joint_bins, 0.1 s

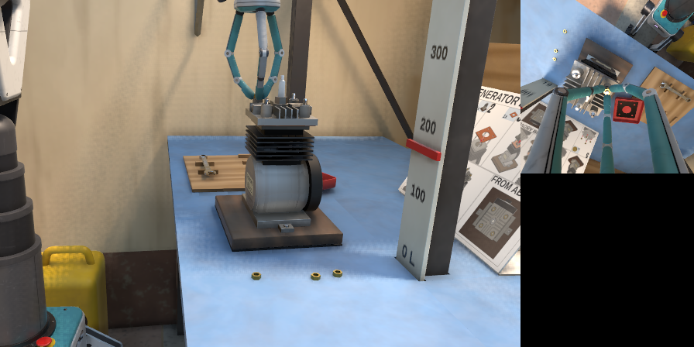R joints 105 44 -89 94 -86 98 136, 549 -165 1010, 5 -4 -100, -8 100 -5, 11, tips 0 -12 199, 10 6 199, -10 6 199. Torso joints 310. Camera 443 -1052 1121, 13 95 -29, 99 -12 5

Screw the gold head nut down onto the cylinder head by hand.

128 128 128 128 128 128 128 19 128 127 128 129 128 128 128 128 128 128
